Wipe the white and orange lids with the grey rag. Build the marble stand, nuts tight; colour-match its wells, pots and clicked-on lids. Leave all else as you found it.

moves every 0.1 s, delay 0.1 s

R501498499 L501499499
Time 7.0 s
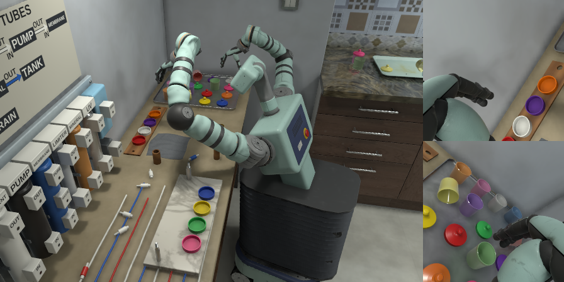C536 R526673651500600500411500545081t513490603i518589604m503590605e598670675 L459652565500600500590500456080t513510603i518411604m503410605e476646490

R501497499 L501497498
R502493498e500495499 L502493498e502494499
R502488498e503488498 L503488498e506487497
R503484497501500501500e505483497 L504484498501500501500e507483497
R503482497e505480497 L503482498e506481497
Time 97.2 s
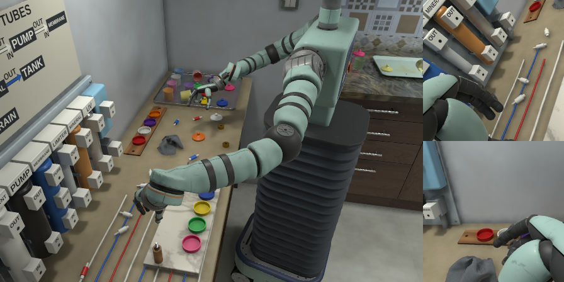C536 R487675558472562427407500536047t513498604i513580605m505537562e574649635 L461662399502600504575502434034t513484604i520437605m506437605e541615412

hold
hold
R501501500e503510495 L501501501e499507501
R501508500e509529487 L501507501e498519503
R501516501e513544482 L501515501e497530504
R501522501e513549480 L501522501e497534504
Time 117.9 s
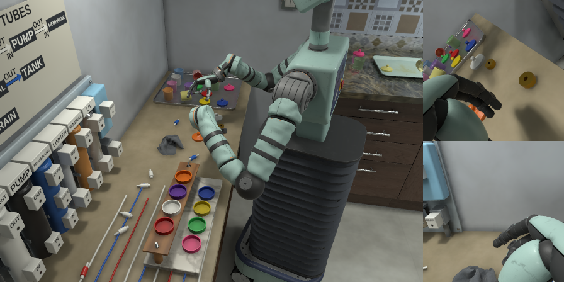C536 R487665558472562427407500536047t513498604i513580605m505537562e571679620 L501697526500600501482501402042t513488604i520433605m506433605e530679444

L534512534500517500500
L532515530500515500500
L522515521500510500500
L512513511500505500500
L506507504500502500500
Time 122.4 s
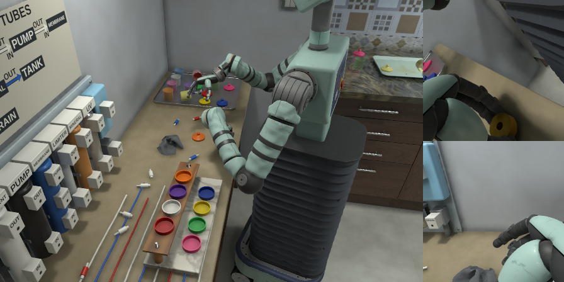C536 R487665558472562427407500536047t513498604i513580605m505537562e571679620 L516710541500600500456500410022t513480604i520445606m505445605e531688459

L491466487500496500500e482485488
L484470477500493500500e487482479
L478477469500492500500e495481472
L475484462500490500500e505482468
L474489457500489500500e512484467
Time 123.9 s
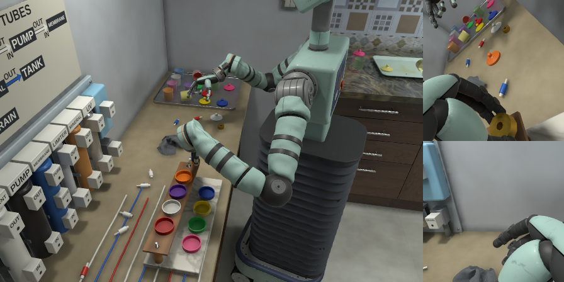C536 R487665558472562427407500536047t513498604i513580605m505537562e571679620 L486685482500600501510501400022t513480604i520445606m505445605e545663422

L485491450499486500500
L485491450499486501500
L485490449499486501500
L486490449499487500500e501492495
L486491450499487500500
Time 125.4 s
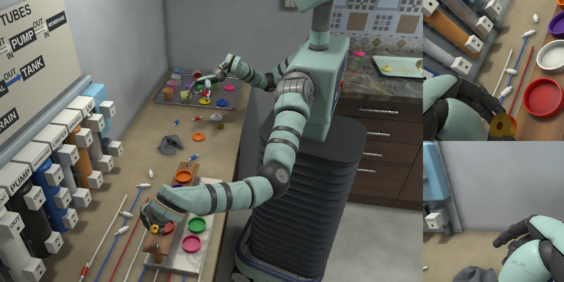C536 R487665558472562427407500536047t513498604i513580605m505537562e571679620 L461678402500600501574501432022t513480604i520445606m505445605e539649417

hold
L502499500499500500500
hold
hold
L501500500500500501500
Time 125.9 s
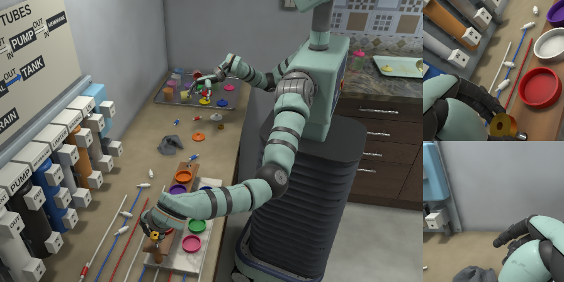C536 R487665558472562427407500536047t513498604i513580605m505537562e571679620 L461683400500600500575500434022t513480604i520445606m505445605e539651418

L501502500501500502500
L501503500
L502503500
L502503501i498510497m500507497
L501503501
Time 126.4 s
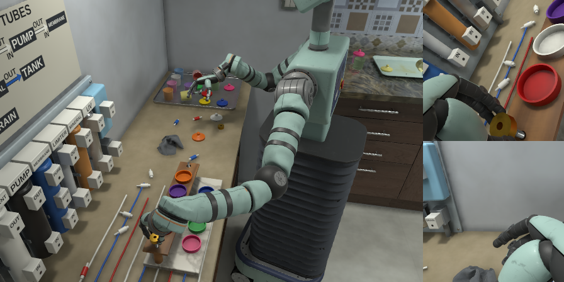C536 R487665558472562427407500536047t513498604i513580605m505537562e571679620 L461685400498600501575502434022t513480604i520445606m505445605e539652418

L501502501
L502502501
L502503501
L501503500
L501502500
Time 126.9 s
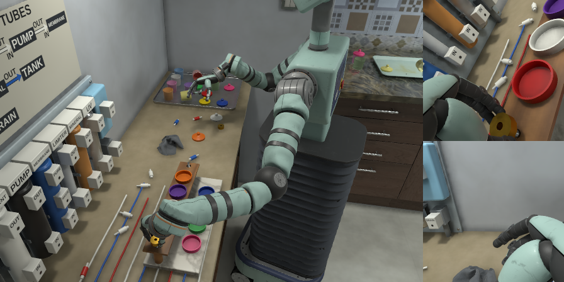C536 R487665558472562427407500536047t513498604i513580605m505537562e571679620 L461688400498600501575502434022t513480604i520445606m505446605e539653419

L502502501
L502503501
L501503500
hold
hold
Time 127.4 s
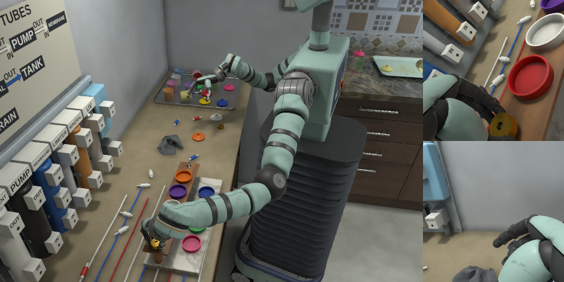C536 R487665558472562427407500536047t513498604i513580605m505537562e571679620 L461690400498600501575502434022t513480604i520445606m505446605e539654419

hold
R503498506505499500500 Lt500487497i499507498m500504499
R507496512510497500500 Lt500496499i500502499m500501499
R510495520517495500500 Lt500501500i500499500m500499500
R513495526522492499500 L501497501t500501500i500499500m500499500
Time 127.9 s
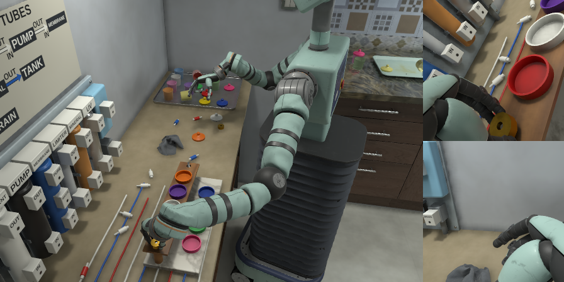C536 R488665561473567431406497534047t513498604i513580605m505537562e571677623 L461690400498600501575502434023t513480604i520445606m506445605e538654419

R514495529525490498500 L501489501t500502500i500498500m500498500
R515494531526489497500 L502479502t500502500i500498500m500498500
R516494532526489495500 L503471510t500505500i500493500m500493500
R516495531526488495500 L503469520t500507500i500490500m500490500
R515495529524488494500 L502476532t500505500m500491500
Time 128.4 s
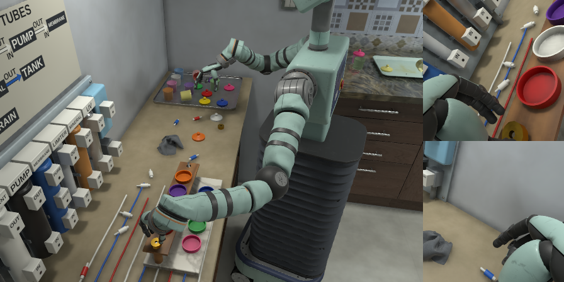C536 R496663578487593465401490513047t513498604i513580605m505537562e568662639 L461683402498600501575502434030t513484605i520441606m506442605e540652418

R513495527521490493500 L502485542
R510497520516492494500 L503494548e510512502
R507498513511494496500 L503500550
R504498507506497498500 L503503552
L504504553
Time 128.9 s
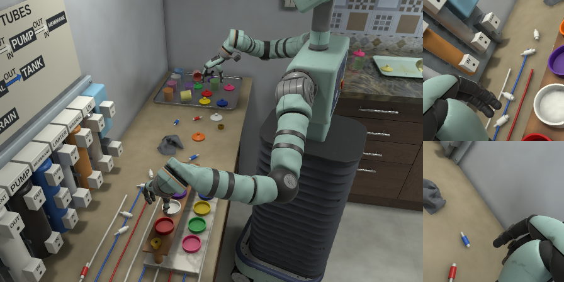C536 R502662591499600497400498494047t513498604i513580605m505537562e568649647 L461676422498600500575501434043t513489604i520433606m506433605e546655417

L504504554
L505504554e496509506
L506504554501500499500e493510507
L506504554e491508507
L506504553e489507508
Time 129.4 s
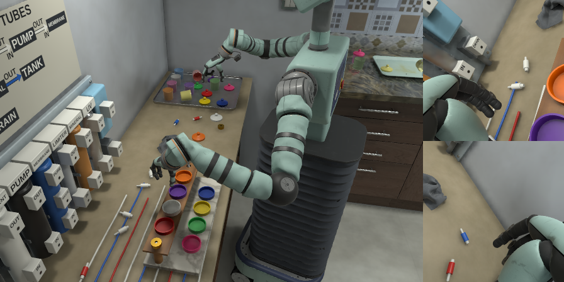C536 R502662592500600500400500492047t513498604i513580605m505537562e567649648 L463680454499600500575501434043t513489604i520433606m506433605e546659419

L507504553e487507509
L509504553e484507510
L510504553e481507511
L510504553e478508514
L510504553e476509517
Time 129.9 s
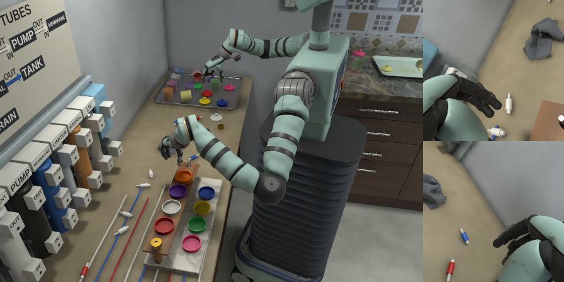C536 R502662592500600500400500492047t513498604i513580605m505537562e567649647 L467683480499600500576501434043t513489604i520433606m506433605e539663424

L512504553e475510521
L514503552e475511525
L516503552500501500500e475513529
L517504552e476514533
L518504551e478515536
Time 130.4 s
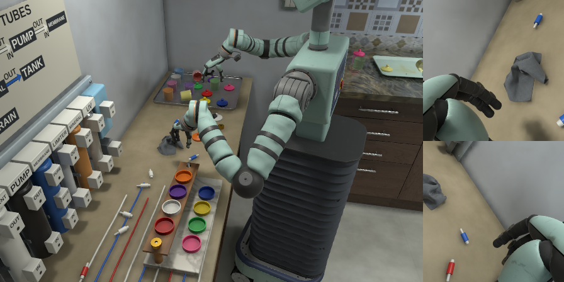C536 R502662592500600500400500492047t513498604i513580605m505537562e567649647 L474686511500600500575500434043t513489604i520433606m506433605e525668436

L520504549e481516538
L522504549e484517541
L524503548e487516544
L526503547e492515545
L528504545
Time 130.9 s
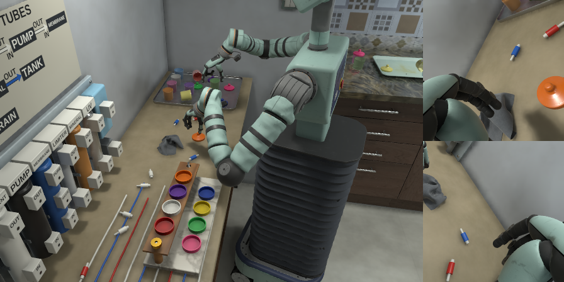C536 R502662592500600500400500492047t513498604i513580605m505537562e567649648 L483689536499600500575500434043t513489604i520433606m506433605e515677458

L531504543
L533504542
L533506541
L533511538500500499500
L530519533
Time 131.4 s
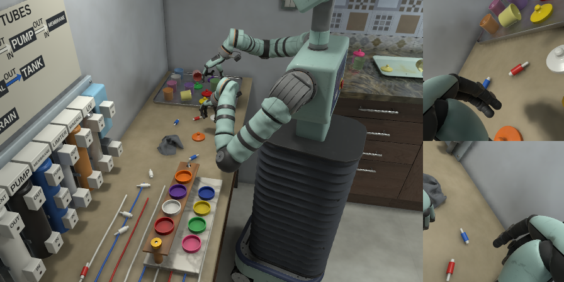C536 R502662592500600500400500492047t513498604i513580605m505537562e567649647 L501693564499600500575500434043t513489604i520433606m506433605e516684483

L524525527
L515525516
L507520506e498499497
L502510500e496498496
L500502499
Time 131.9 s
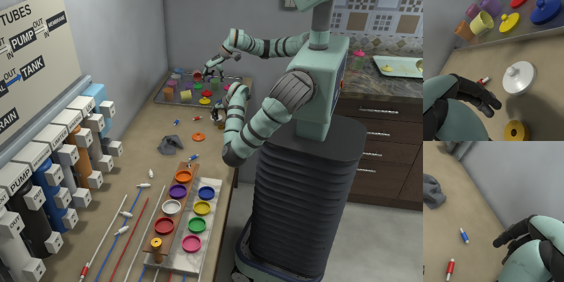C536 R502662592500600500400500492047t513498604i513580605m505537562e567649647 L512705576500600500575500434043t513489604i520433606m506433605e521687491

L500500499
hold
hold
hold
R501498498
L500498498
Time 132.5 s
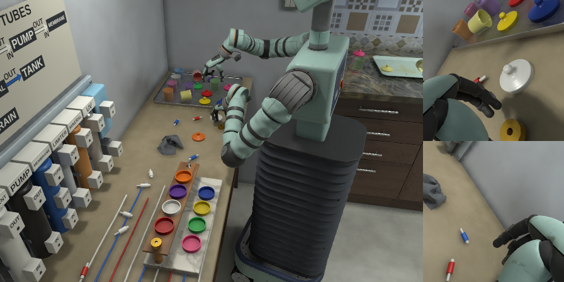C536 R502662592500600500400500492047t513498604i513580605m505537562e567649648 L512706576500600500575500434043t513489604i520433606m506433605e520687491

hold
hold
hold
L501502500
L501506500
L501509500
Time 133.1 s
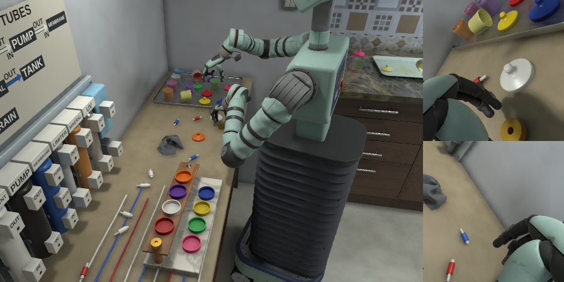C536 R502662592500600500400500492047t513498604i513580605m505537562e567648647 L511707576500600500575500434043t513489604i520433606m506433605e520687490

L501509500
L501507499
L501504499
L501501500
hold
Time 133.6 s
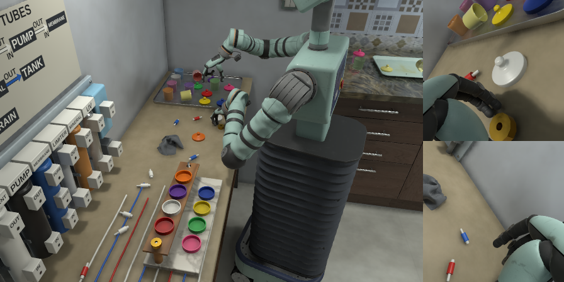C536 R502662592500600500400500492047t513498604i513580605m505537562e567648647 L512711576500600500575500434043t513489604i520433606m506433605e521687489

hold
Lt500496500i500503500m500503500
Lt500494500i500505500m500505500
Li500505500m500505500
Lt500495500i500506500m500505500
Lt500496500i500506500m500505500
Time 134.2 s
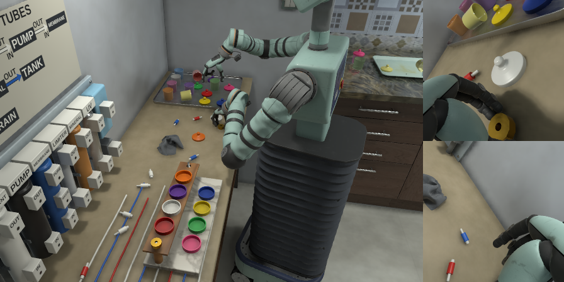C536 R502662592500600500400500492047t513498604i513580605m505537562e567648647 L512712576500600500575500434034t513484605i520437606m506437605e521687489

Lt499496500i500506500m500505500
Lt499496500i500506500m500505500
Lt500498500i500506500m500505500
Lt500497499i500502499m500501499
Lt501490498i499504499m500503499
Lt502483496i499506498m500505498
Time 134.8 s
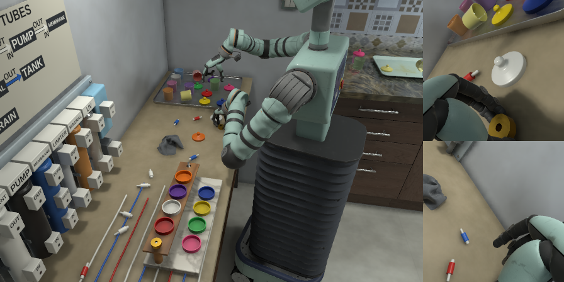C536 R502662592500600500400500492047t513498604i513580605m505537562e567648647 L512711576500600500575500434025t512482605i520445606m506443606e521687489

Lt502482495i499507497m499507497
Li499509497m499509497
hold
Lt501484496i499510498
hold
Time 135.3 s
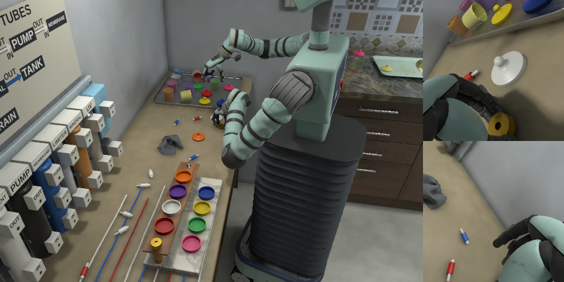C536 R502662592500600500400500492047t513498604i513580605m505537562e567648647 L512712576500600500575500434022t513479604i520444605m505443605e521687489

hold
hold
hold
hold
L500489499
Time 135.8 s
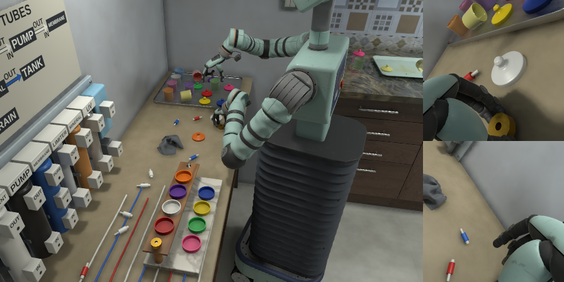C536 R502662592500600500400500492047t513498604i513580605m505537562e567648647 L512712576500600500575500434022t513479604i521445606m505444605e521687489

L498478499500501501500
L493470499500504501500
L486463498500507500500e482488504
L480460497500509500500e476482502
L476459496500510500500e474479501
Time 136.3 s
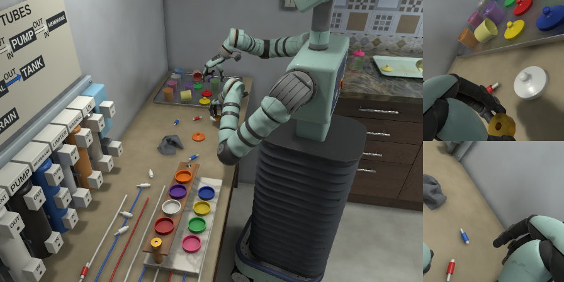C536 R502662592500600500400500492047t513498604i513580605m505537562e567648647 L507697576500600500570500428022t513480604i521445606m505444605e517685491

L474459496500511500500
L475461496500511500500
L481469497500509500500
L488479498500506500500
L494489499
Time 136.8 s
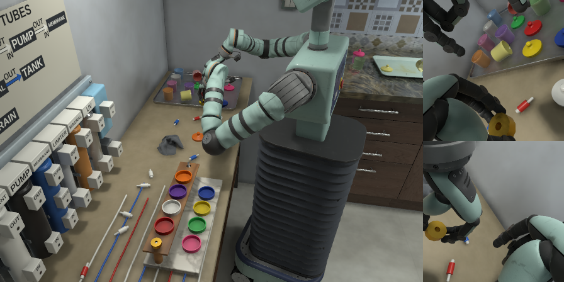C536 R502662592500600500400500492047t513498604i513580605m505537562e567648647 L495679574500600500556500417022t512480604i521445606m505444605e504673491

hold
hold
hold
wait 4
B500503501
B498511505
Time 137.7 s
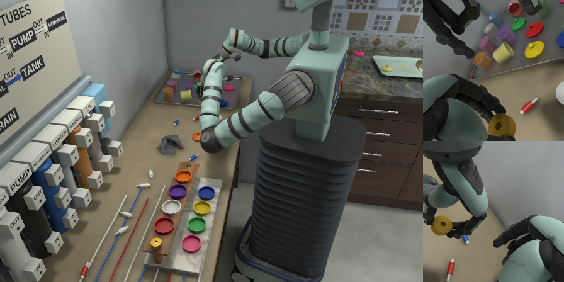C536 R502662592500600500400500492047t513498604i513580605m505537562e567648647 L493677574500600500554500416022t512480604i521445606m505444605e502671491

B496522511
B494533517
B492542522
L499499494t502483495i498510497m501507498 B490551526
B489557529
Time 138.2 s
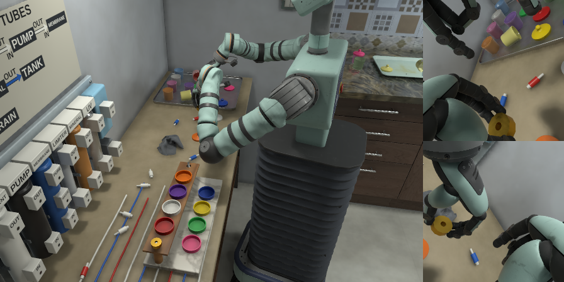C536 R497662578500600499401500488047t513498604i513580605m505537562e557648632 L489677560500600500558500418022t512480604i521445606m505444605e501671472

L502498499 B488561531
B488563532
B488562532
B488559530
B489555528
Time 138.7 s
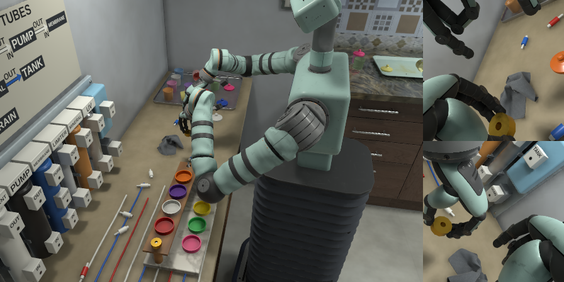C536 R484662533500600500403500477047t513498604i513580605m505537562e538648594 L478677514500600500567500425022t513479604i520445606m506444605e501671429

B491548525
B493539520
B495529515
B497519510
hold
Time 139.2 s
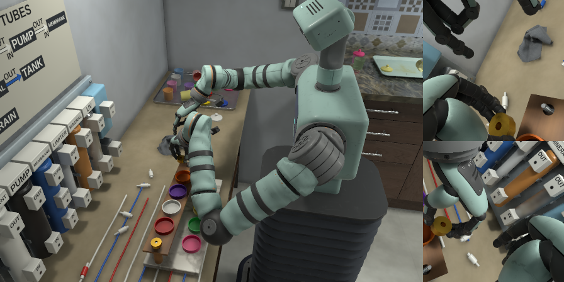C536 R478662495500600501405500468047t513498604i513580605m505537562e527648565 L474677475500600501573500432022t513479604i520445606m506444605e504671397

Lt503483495
hold
hold
hold
hold
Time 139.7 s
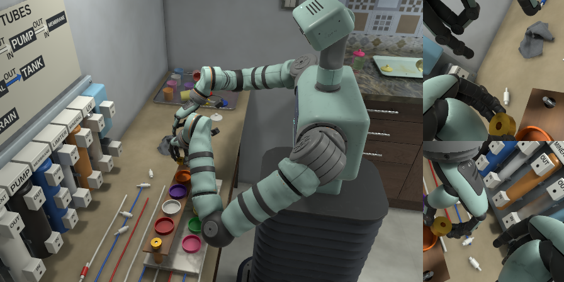C536 R478662492500600500406500467047t513498604i513580605m505537562e526648562 L474677473500600500574500433022t513479604i520444606m506444605e504671394

R502498505
R504498516
R507499528
R508499537 L502498503
R509498538e526503525 L505499509
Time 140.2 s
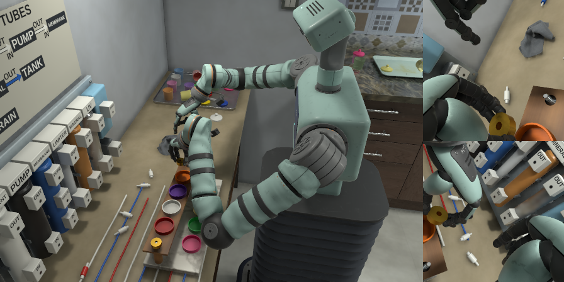C536 R479662498500600500406500467047t513498604i513580605m505537562e531649568 L474677472500600500574500433022t514479604i520444606m506444605e504671394

R508498535e525503521 L507500516
R506498527e520501516 L510503523
R504498518 L512507528500499500500
R503498509 L510510522
L506511512
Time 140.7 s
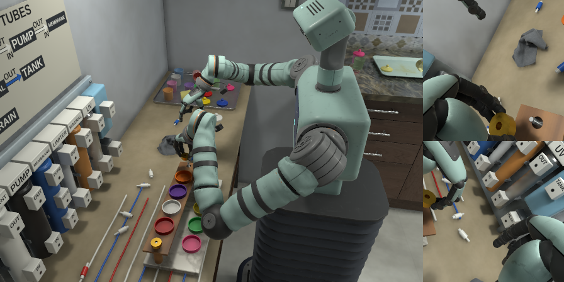C536 R482662515500600500406500466047t513498604i513580605m505537562e543649578 L478679482500600500575500433022t514479604i520444606m506444605e504672403

L503506503
hold
hold
hold
R501499499
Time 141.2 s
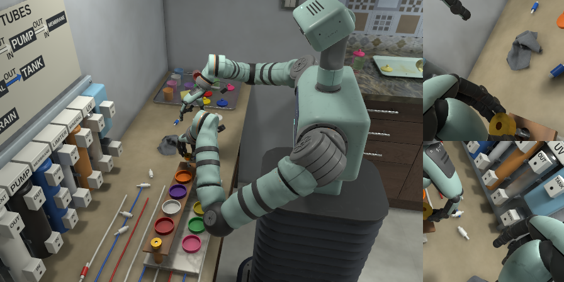C536 R483662516500600500406500467047t513498604i513580605m505537562e543649579 L479683485500600500575500434022t514479604i520444606m506444605e505673405

hold
L501500500501500501500
L501502500501500502500
L501503500500500502500
L501503500
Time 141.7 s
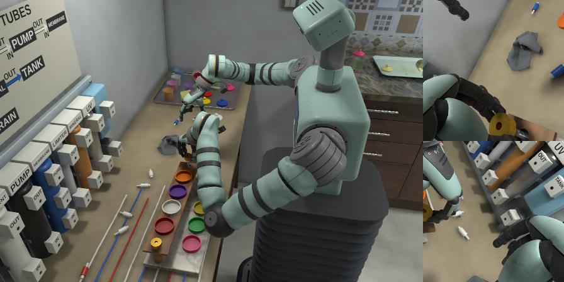C536 R483662516500600500406500467047t513498604i513580605m505537562e543649579 L479684486498600501575502434022t514479604i520444606m506444605e506674404

L501503499
L501503499
L501503499
L501503499
L501503499
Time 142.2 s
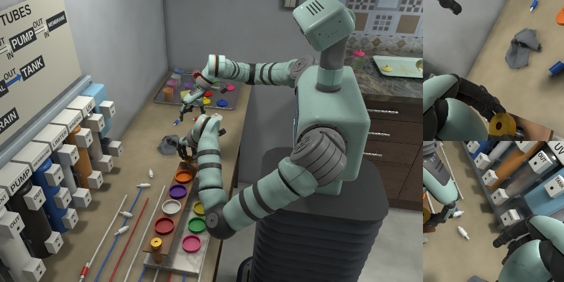C536 R483662516500600500406500467047t513498604i513580605m505537562e543649579 L479686486498600500575502434022t514479604i520444606m506444605e507675404

L501504499
L501504499
L501503499
L501503499
L501503499
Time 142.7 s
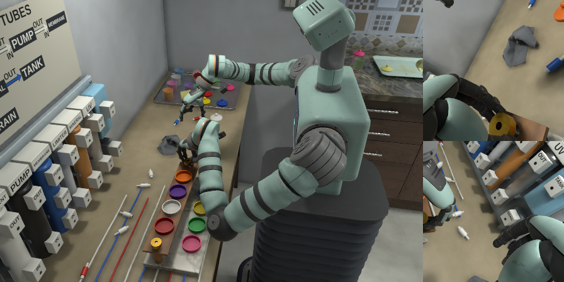C536 R483662516500600500406500467047t513498604i513580605m505537562e543649579 L479689486498600500575502434022t514479604i520444606m506444605e508676403

L501502499
hold
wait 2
Rt500499500i501501500m500500504
Rt500496500i503505500m499503519
Rt500493499i506507499m499522536
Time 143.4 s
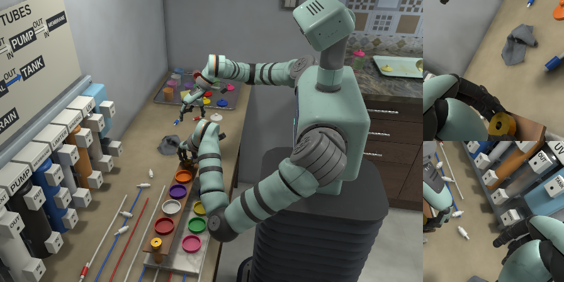C536 R483662516500600500406500467048t513498604i513580605m505537563e543649579 L479690486498600500575502434022t514479604i520444606m506444606e508676403

Rt500493499i506507499m500544538
Rt500495499m501545524 Lt501484496m499508497
Rm501535508
Ri501501500m501517500
hold
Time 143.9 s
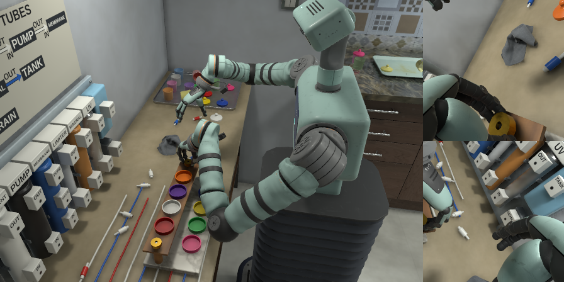C536 R483662516500600500406500467081t513490603i520589604m505585606e543649579 L479690486498600500575502434022t513479604i520444606m506444605e508676403

hold
Rm500501500
hold
Rt500507501i500493501m500496500 Lt501489498i499507498m500505498
Rt500513501i500488501m500490500 Lt500497500i500502500m500501500
Rt500515501i500486501m500488500 Lt500501500i500499500m500499500
Rt500512500i500488500m500488500 Lt500501500i500498500m500499500
Rt500511500i500488500m500488500 Lt500502500i500498500m500498500
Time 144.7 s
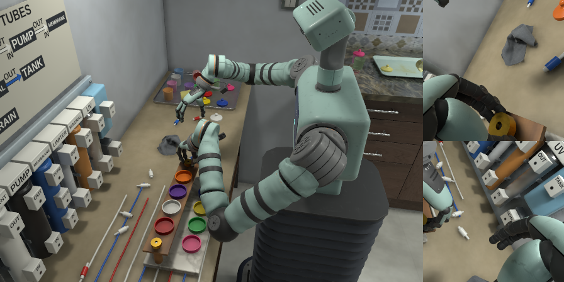C536 R483662516500600500406500467066t513501605i520578605m505581605e543649579 L479690486498600500575502434025t513480605i521443606m506443606e508676403

Rt500505500i500495500m500488500 Lt500502500i500498500m500498500
Rt500506500i500495500m500495500 Lt500506500i500493500m500493500
Rt500500499i500499500 Li499493500m500493500
Rt500505500i500497500m500500499
Rt500502500m500497500
